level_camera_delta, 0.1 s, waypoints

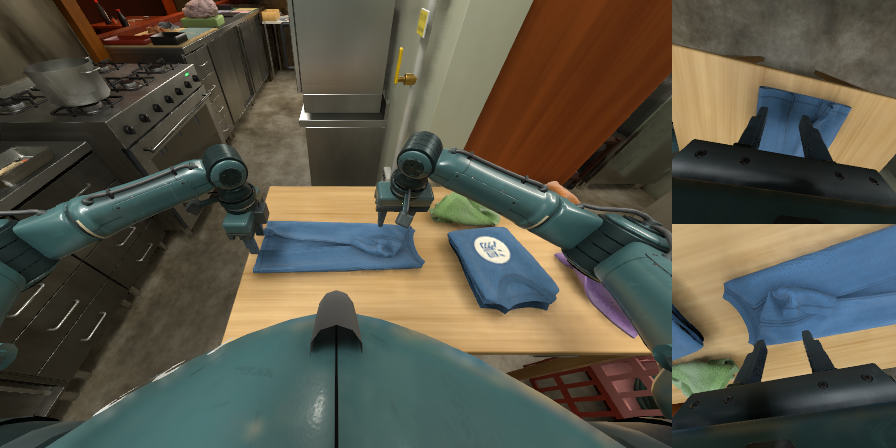R 141 415 372, 0 99 17, -100 0 1, 50. L -191 433 327, 0 100 0, 0 0 100, 45. Base. Head 0 49. Camera 1317, 0 75 66, 100 0 0

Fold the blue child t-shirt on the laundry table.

R500500499500501499500 L500501500498500500500 B500478500 E504499
